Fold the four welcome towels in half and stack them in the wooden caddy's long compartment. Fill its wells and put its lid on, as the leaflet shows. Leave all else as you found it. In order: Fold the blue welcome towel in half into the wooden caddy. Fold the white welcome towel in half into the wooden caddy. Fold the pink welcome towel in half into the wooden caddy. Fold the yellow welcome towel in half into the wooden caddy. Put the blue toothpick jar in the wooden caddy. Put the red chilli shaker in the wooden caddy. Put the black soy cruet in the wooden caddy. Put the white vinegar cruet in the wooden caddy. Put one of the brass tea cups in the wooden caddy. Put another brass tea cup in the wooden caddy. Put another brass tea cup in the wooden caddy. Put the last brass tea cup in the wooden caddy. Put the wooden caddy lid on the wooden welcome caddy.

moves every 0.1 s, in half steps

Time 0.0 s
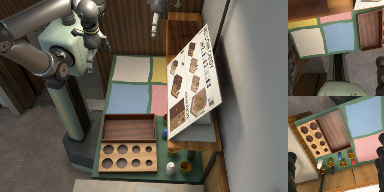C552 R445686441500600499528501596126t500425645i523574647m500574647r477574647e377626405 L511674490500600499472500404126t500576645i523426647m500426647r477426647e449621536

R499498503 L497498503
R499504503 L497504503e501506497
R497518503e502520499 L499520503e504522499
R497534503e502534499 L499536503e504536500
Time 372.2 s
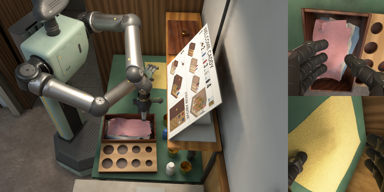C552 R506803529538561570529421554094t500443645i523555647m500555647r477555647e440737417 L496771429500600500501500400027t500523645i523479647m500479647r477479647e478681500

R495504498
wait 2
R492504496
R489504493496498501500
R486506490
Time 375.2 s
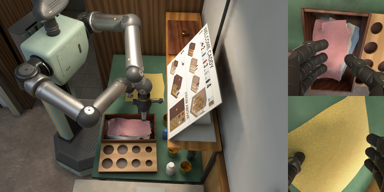C552 R477804505521578559527438573098t500439644i523555647m500555647r477555647e433727396 L496771429500600500501500400027t500523645i523479647m500479647r477479647e478681500

R480500486
R483500489496498501500t500501500
R486500492
R492500496t500501500
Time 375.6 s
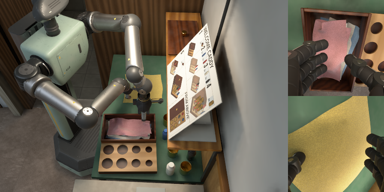C552 R474805502520579557526439575097t500440645i523555647m500555647r477555647e432726394 L496771429500600500501500400027t500523645i523479647m500479647r477479647e478681500

Rt500502500
hold
Rt500502500
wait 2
R498500501
R498502501
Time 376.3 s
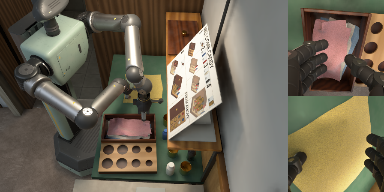C552 R474805502520579558526439575095t500442645i523555647m500555647r477555647e431726394 L496771429500600500501500400027t500523645i523479647m500479647r477479647e478681500

R498504501
R498504501
R499504503
hold
Rt500499501
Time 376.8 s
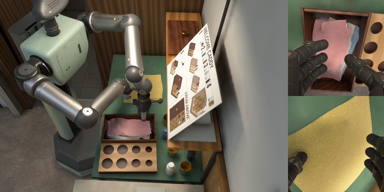C552 R474805502520580557526440575094t500443645i523555647m500555647r477555647e431726394 L496771429500600500501500400027t500523645i523479647m500479647r477479647e478681500

hold
hold
R498502501
R495502498
R490502495
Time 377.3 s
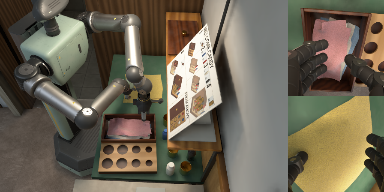C552 R473805501520580557526440575093t500445646i523555647m500555647r477555647e431726394 L496771429500600500501500400027t500523645i523479647m500479647r477479647e478681500

R486502490
R482502486
R478502482t500496499
R476502481
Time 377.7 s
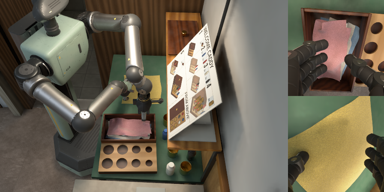C552 R470805498520579558526439575092t500446646i523555647m500555647r477555647e429727391 L496771429500600500501500400027t500523645i523479647m500479647r477479647e478681500

R477502479t500494499
R475502479t500494499
R476504481t500493499
R476504481
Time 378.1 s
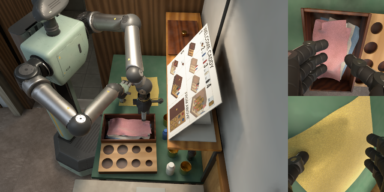C552 R465805494520579558526439575092t500446645i523555647m500555647r477555647e425727386 L496771429500600500501500400027t500523645i523479647m500479647r477479647e478681500

R477504479
R475504479t500492498
R475504479t500491498
R475504479
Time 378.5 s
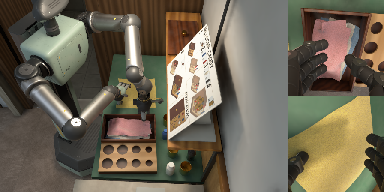C552 R461805490520579558526439575092t500445645i523555647m500555647r477555647e421727382 L496771429500600500501500400027t500523645i523479647m500479647r477479647e478681500

R475504479t500491498
R474504478t500490499
R474504478
R475504479t500490499
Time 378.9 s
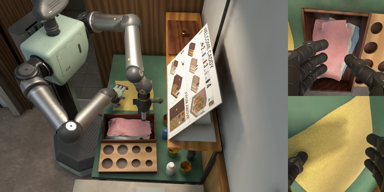C552 R457805486520579558526439575093t500444645i523555647m500555647r477555647e416727377 L496771429500600500501500400027t500523645i523479647m500479647r477479647e478681500

R475504479
R476504481
R478504482t500490498
R482504486
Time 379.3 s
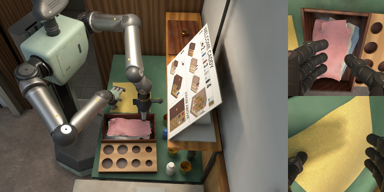C552 R453805482520579558526439575094t500443645i523555647m500555647r477555647e412727374 L496771429500600500501500400027t500523645i523479647m500479647r477479647e478681500

R485504489
R489504493
hold
hold
R496498500t500497500i500499500m500499500r500498500 L499498509t500502500i500498500m500498500r500498500
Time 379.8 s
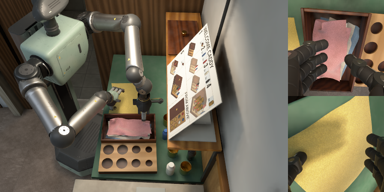C552 R452805481520579558526439575095t500443645i523555647m500555647r477555647e410727372 L496771429500600500501500400027t500523645i523479647m500479647r477479647e478681500

R496490500t500504500i500496500m500495500r500495500 L498500518t500505500i500494500m500495500r500495500
R498484501498500501500t500509500i500492500m500492500r500491500 L496500529t500508500i500491500m500492500r500492500
R499480503496498501500t500513500i500489500m500489500r500489500 L497502537t500509500i500491500m500491500r500491500
R500482506490494502500t500511500i500489500m500488500r500488500 L498504546
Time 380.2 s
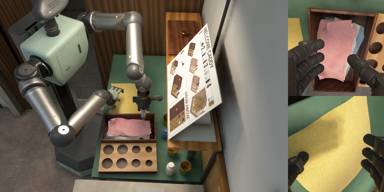C552 R451802480519580557526440576083t500448645i523549647m500549647r477548647e411725372 L495772434500600500501500400039t500529645i523472647m500472647r477472647e481680505

R499488509484492504500t500508500i500489500m500488500r500488500 L498506552
R500494511482492504500t500506500i500489500m500488500r500488500 L499508554
R500494511482490503500t500506500i500489500m500495500r500495500 L498508552
R498494511484490502500t500507500i500495500m500495500r500495500 L496510551
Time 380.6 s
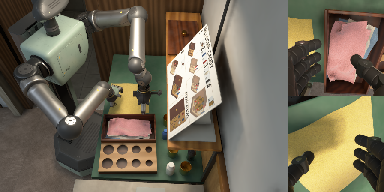C552 R451801482514587547521451584062t500456645i523536647m500536647r477535647e420718379 L495774445500600500501500400047t500533645i523469647m500468647r477468647e486680516

R499494513484490502500t500509500i500496500m500496500r500497500 L496510551
R497496514482490503500t500501500i500499500m500499500r500499500 L497512550
R497496516482490503500t500505499i500495499m500496499r500496499 L497514550
R497496516482490504500t500501500i500498500m500498500r500499500e540466549 L497514550
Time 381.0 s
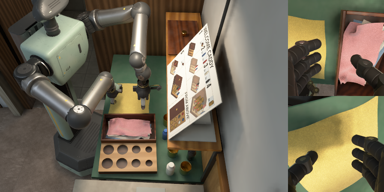C552 R451800484509592537516462591055t500461645i523533647m500533647r477533647e428712388 L494777456500600500501500400047t500533645i523469647m500468647r477468647e490680526

R499496513482490504500t500505500i500499500r500499500 L497514550
R499498513482492503500t500502500i500499500r500499500 L497516548
R496500512484492502500t500509499i500496499m500496499r500495499 L497518548
R500498511487492500500t500501500i500501500m500500499r500499500 L497514548500498500500
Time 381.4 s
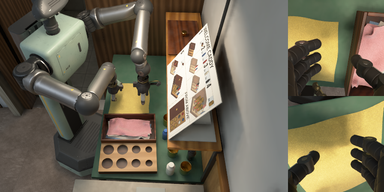C552 R451800487505597525510474596048t500465644i523530646m500531647r477531646e436706400 L494781466500600500501500400047t500533645i523469647m500468647r477468647e493681535

R500500511488494502500t500502500i500501500m500499500 L497516550
R499500513488494502500t500499501m500502501r500502501 L497518548502498499500
R499500515488494502500 L496520551
R499502513490494502500i500501500m500501500 L496520551
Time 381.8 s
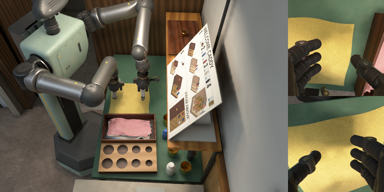C552 R451800489502599517506483598047t500466645i523531646m500531647r477531647e440704409 L494785477500600500502500400047t500533645i523469647m500468647r477468647e495683544

R499502513490492502500 L497522550502498499500
R500504511488492502500 L496522546e499512532
R499504509488494502500 L497524544e499512530
R497504510489494500500 L498526541e501514530
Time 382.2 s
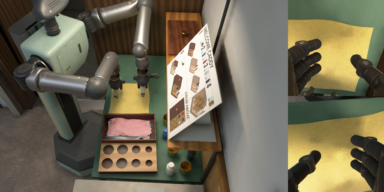C552 R451801492500600508500492600048t500466645i523532646m500532646r477531647e443703418 L493791488500600501503501400047t500533645i523469647m500468647r477468647e495686553

R499502509489494500500 L498526535502498499500
R498506507490496502500 L496530529
R500506504492496501500 L498534524
R497510503 L498534518
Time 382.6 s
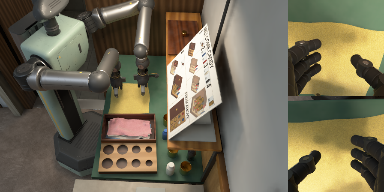C552 R452803493499600501497499600048t500466645i523532646m500532646r477531647e445702426 L493798495500600502504502400047t500533645i523469647m500468647r477468647e496690557

R496510501 L498532511
R498508501 L498526507
R498506501e501498502 L498520505
hold
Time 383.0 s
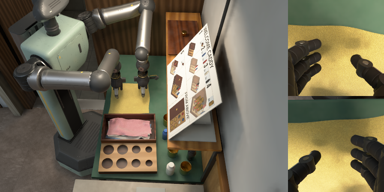C552 R452805494499600501496499600048t500466645i523532646m500532646r477531647e445703427 L493804497500600502504502400047t500533645i523469647m500468647r477468647e497693558

hold
L497498499
hold
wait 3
L499498496
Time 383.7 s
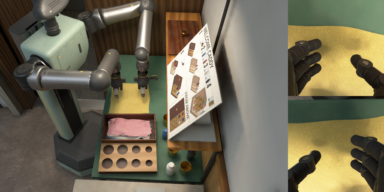C552 R452805494499600501496499600048t500466645i523532646m500532646r477531647e445703427 L493804497500600502504502400047t500533645i523469647m500468647r477468647e497694558

hold
hold
hold
R497502497 L496502500
R494506496 L495504498
